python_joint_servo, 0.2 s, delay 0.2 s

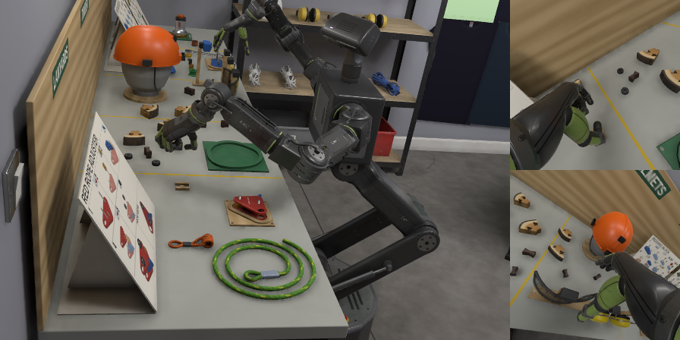R joints 123 67 -74 114 -89 103 -130, 396 -304 1080, 0 1 -100, 100 -9 0, 96, tips 15 -12 123, 21 106 124, 4 106 125, -13 107 122, -28 104 102. L joints 84 56 -57 82 82 -82 27, 570 327 950, -8 -25 -96, -100 2 7, 23, tips 16 -21 106, 16 -73 107, 6 -43 74, -10 -40 66, -22 -39 59. Torso joints 262. Base. Camera 570 1849 1659, -13 -89 -44, -99 9 12
right.servo_j([2.142, 1.176, -1.296, 1.983, -1.550, 1.806, -2.263])
right.gripper.move(0.096)
right.move_thumb(0.015, -0.012, 0.123)
right.move_index(0.021, 0.106, 0.124)
right.move_middle(0.004, 0.106, 0.125)
right.move_ring(-0.013, 0.107, 0.122)
right.move_little(-0.028, 0.104, 0.102)
left.servo_j([1.466, 0.984, -0.991, 1.427, 1.423, -1.427, 0.464])
left.gripper.move(0.023)
left.move_thumb(0.016, -0.021, 0.106)
left.move_index(0.016, -0.073, 0.107)
left.move_middle(0.006, -0.043, 0.074)
left.move_ring(-0.010, -0.040, 0.066)
left.move_little(-0.022, -0.039, 0.059)
torso.move(0.262)
base.move(0.000, 0.000, 0.000)

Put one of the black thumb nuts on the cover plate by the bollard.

right.servo_j([2.141, 1.178, -1.294, 1.986, -1.550, 1.806, -2.261])
left.servo_j([1.672, 0.726, -1.184, 1.288, 1.266, -1.475, 0.595])
left.move_middle(0.006, -0.044, 0.075)
left.move_ring(-0.010, -0.040, 0.067)
left.move_little(-0.021, -0.039, 0.059)
